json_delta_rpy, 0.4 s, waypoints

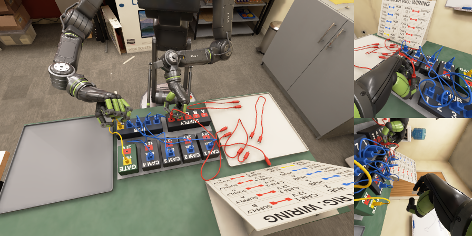R 688 -102 192, 76 40 -51, -25 91 33, 11, tips 17 29 106, 17 66 108, 6 44 74, -10 40 66, -21 39 60. L 562 53 81, 59 -31 -75, -50 -87 -3, 2, tips 18 -33 107, 19 -56 109, 7 -45 63, -10 -43 56, -22 -42 51. Base. Camera 940 67 625, -57 1 -82, -5 100 5

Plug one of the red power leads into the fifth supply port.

{"right": {"position": {"x": 0.0, "y": 0.1, "z": 0.0}, "rotation": {"roll": -0.1, "pitch": 0.0, "yaw": 0.0}, "thumb": {"thumb_x": 0.0, "thumb_y": 0.2, "thumb_z": 0.0}, "index": {"index_x": -0.1, "index_y": -0.1, "index_z": -0.2}, "middle": {"middle_x": -0.3, "middle_y": 0.4, "middle_z": -0.5}, "ring": {"ring_x": -0.1, "ring_y": 0.0, "ring_z": -0.1}, "little": {"little_x": 0.3, "little_y": 0.0, "little_z": 0.2}}, "left": {"position": {"x": -3.5, "y": 1.0, "z": -7.4}, "rotation": {"roll": 2.6, "pitch": 2.6, "yaw": 0.6}, "grip": 0.00, "thumb": {"thumb_x": -0.1, "thumb_y": -4.7, "thumb_z": -3.2}, "index": {"index_x": 1.6, "index_y": 9.7, "index_z": -5.5}, "middle": {"middle_x": 0.0, "middle_y": -0.1, "middle_z": 0.0}, "ring": {"ring_x": -0.1, "ring_y": -0.2, "ring_z": -0.1}, "little": {"little_x": 0.7, "little_y": 0.9, "little_z": 0.7}}, "base": {"forward": 0.2, "left": 0.1, "turn_left": 0.0}}
